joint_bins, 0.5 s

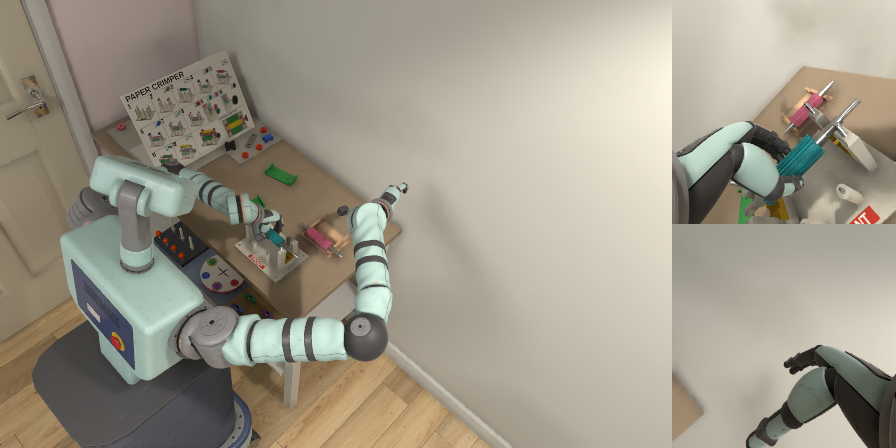R joints 107 81 -83 105 -140 50 -130, 647 -240 313, 47 7 -88, 87 13 48, 81, tips 13 -10 103, 18 89 104, 3 90 105. L joints 68 32 -55 119 80 -131 128, 469 25 92, 0 -2 -100, -100 1 0, 22, tips 13 -23 104, 20 -57 105, 6 -57 105. Torso joints 195. Base. Camera -184 -692 1363, 50 38 -78, 68 -72 9

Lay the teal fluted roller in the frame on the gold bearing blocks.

128 128 128 128 128 128 128 255 128 128 128 128 128 128 128 128 128 122 127 126 126 117 135 122 22 128 128 128 128 128 128 128 128 128 128 128 128 128
